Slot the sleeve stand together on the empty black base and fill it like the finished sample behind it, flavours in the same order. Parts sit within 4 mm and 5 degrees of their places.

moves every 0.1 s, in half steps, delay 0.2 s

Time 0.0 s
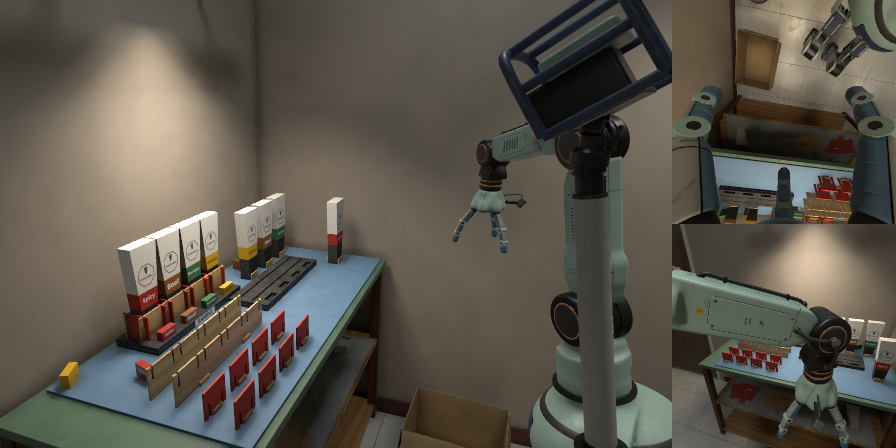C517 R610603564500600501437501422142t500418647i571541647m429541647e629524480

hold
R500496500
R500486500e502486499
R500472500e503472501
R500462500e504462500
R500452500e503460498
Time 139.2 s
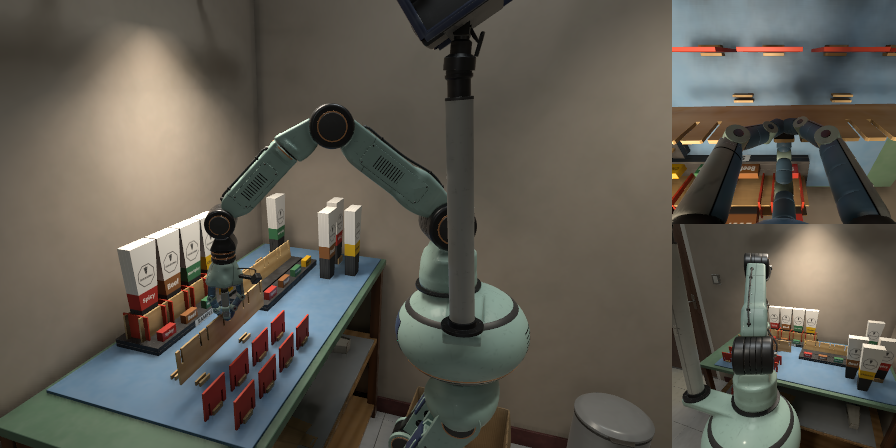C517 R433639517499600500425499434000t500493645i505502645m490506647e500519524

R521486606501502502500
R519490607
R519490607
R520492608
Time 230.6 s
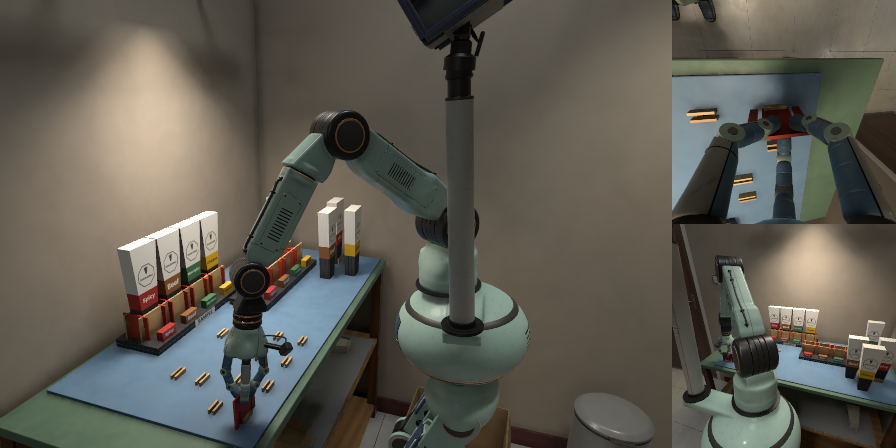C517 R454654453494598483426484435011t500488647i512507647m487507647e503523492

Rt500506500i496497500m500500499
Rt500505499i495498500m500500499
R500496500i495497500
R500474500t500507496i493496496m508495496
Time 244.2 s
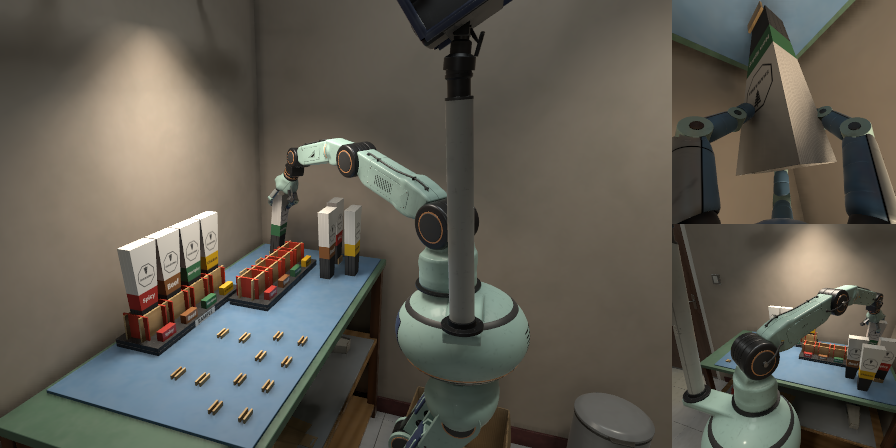C517 R444610697462578549412453505052t500456646i526514645m473511645e518551595

R519492494496498489500
R520490491496498489500i494488496m505497498
R520486491497496490500
R513472495496498493500t500515496i496490497
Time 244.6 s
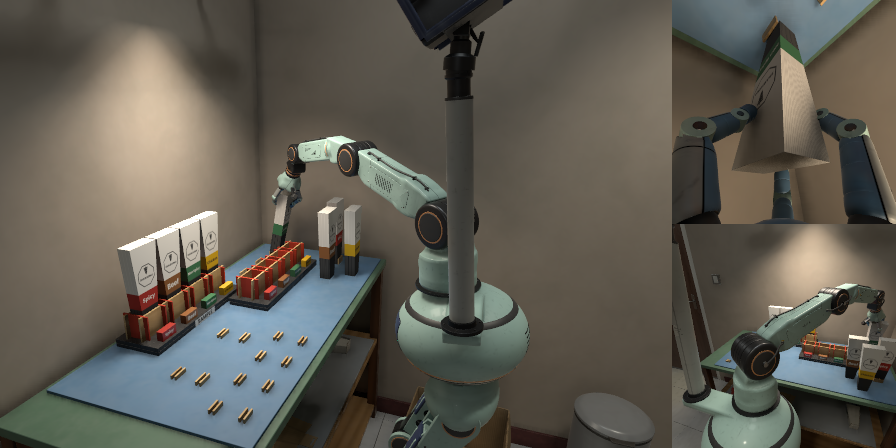C517 R448608695467583546408461505046t500458646i523512645m477510645e519550595

R507454496498500497500
R502450496
R501454497
R501474497
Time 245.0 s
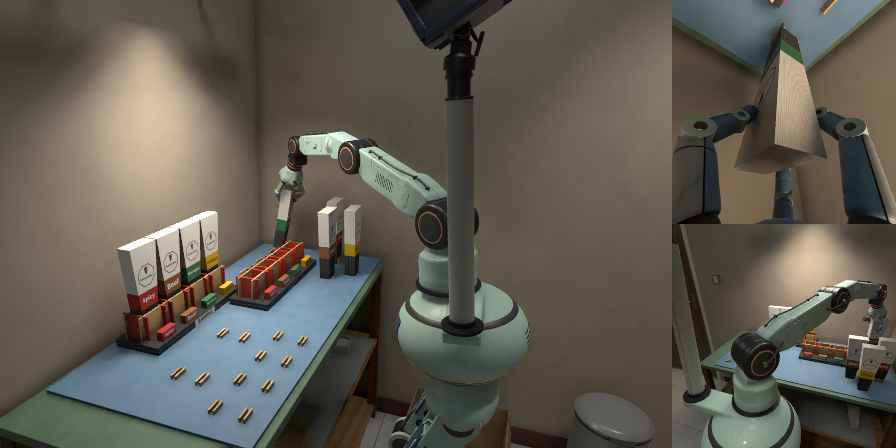C517 R450601695470584545407464505046t500459646i524512645m478512644e519548595

Rt500513497m501495499
hold
hold
R495482471
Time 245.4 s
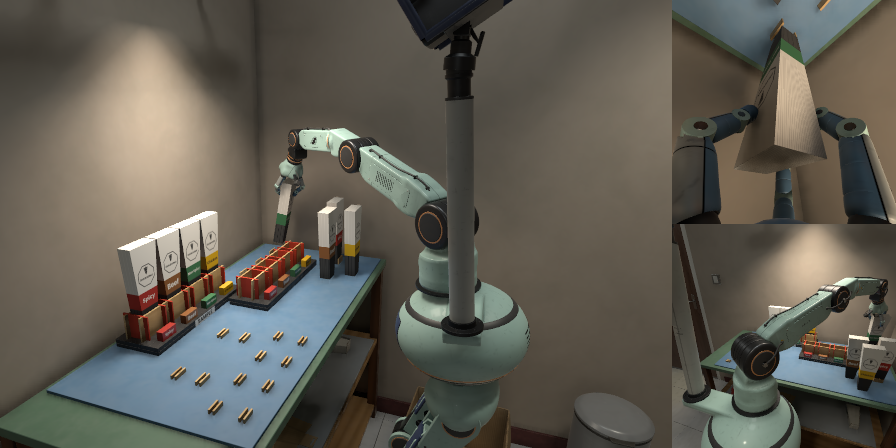C517 R450597694470584544407464505046t500459646i524512645m478512644e519548595

R491466439
R489454412m500494499
R492460397499500498500
R495466393498506492500
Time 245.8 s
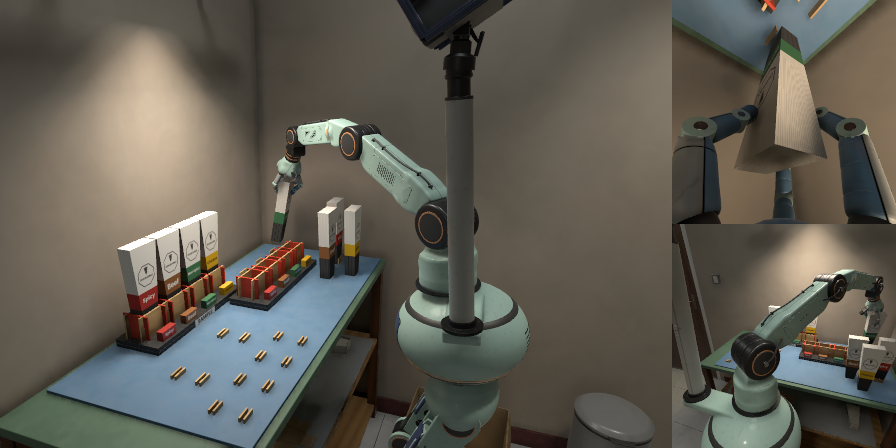C517 R449592683469584545407464505046t500459646i524512645m478512644e520532586

R496472392496514484500
R495476390493520479500
R495480393492522477500
R496484403495518482500
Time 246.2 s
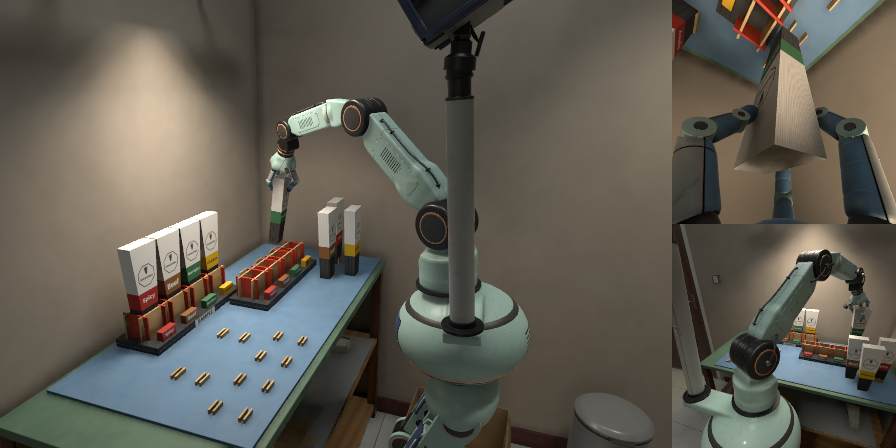C517 R447586660481587545405472514046t500459646i524512645m478511645e520517571

R495492422498512488500
R497506454
R498516485
R500512500t500514496i494491496m499495499
